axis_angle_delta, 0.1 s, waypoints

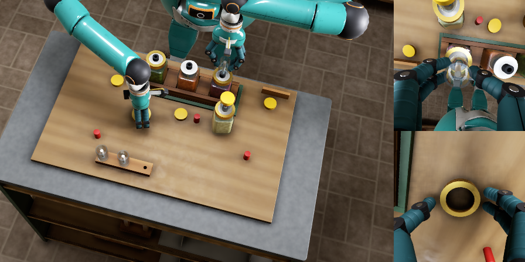R 512 -94 39, -1 0 -100, 93 38 -1, 69, tips 0 -44 146, 12 42 147, -12 42 147. L 374 122 207, 17 2 -99, 9 -100 -1, 25, tips 0 21 145, 12 -21 146, -12 -21 146. Base. Camera 1229 186 1479, -44 -6 -90, -25 97 6

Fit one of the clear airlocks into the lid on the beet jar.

right position: 0.1 0.0 -0.3; rotation: 0.07 -0.67 -0.74 0.7; gripper: 6.9; thumb: 0.0 0.0 0.0; index: 0.0 0.0 0.0; middle: 0.0 0.0 0.0
left position: 0.0 0.0 -1.6; rotation: 0.00 0.99 -0.16 0.1; gripper: 1.1; thumb: 0.0 -1.9 -0.8; index: 0.0 1.6 -0.6; middle: 0.0 1.4 -0.5
base: 0.0 0.0 0.0
